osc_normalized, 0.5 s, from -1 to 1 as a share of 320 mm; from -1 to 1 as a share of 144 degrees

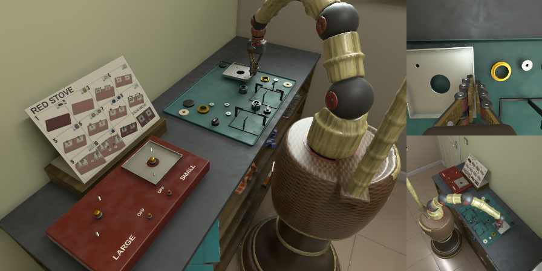R 397 -615 53, 0 0 -100, -98 21 0, 2. Base. Camera 235 768 816, 24 -70 -67, -95 -31 -2

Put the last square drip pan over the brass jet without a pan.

[0.027, 0.228, 0.252, 0.000, 0.000, 0.000, 1.00, 0.000, 0.000, 0.000]
